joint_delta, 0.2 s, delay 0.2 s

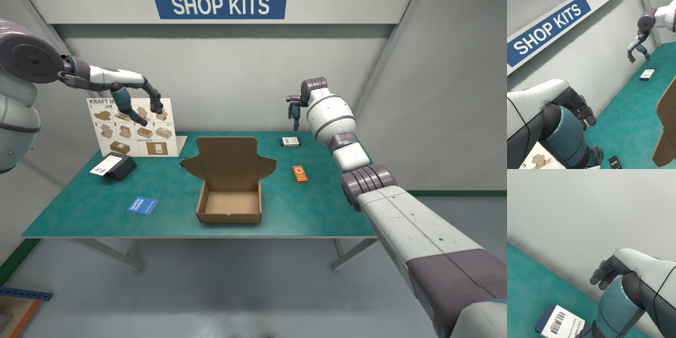R joints 78 15 -25 56 24 -69 10, 1007 -221 942, 1 -1 -100, 100 4 1, 93, tips 21 1 153, 30 115 155, 6 114 154. L joints 62 62 -17 118 70 -76 12, 677 331 1173, 17 -7 -98, -89 42 -18, 40, tips 21 -28 153, 30 -88 154, 5 -89 154. Torso joints 491. Base. Head 0 48. Camera 187 0 1456, 67 0 -74, 0 -100 0

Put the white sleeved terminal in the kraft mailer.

R458495499486488554501500t500500500i500500500m500500500 L500500500500500500500499t500500500i500501500m500501500 B500500500 E500499
